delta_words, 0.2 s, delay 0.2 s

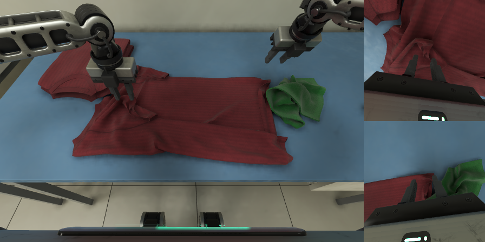R 317 344 484, 0 93 38, 100 0 -1, 40. L -177 377 348, 0 100 0, 100 0 -1, 33. Base. Head 0 56. Camera 1260, 0 83 56, 100 0 0

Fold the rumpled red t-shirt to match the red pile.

R right 0 L right 4 down 23 near 2 tipaway 0 B500500500
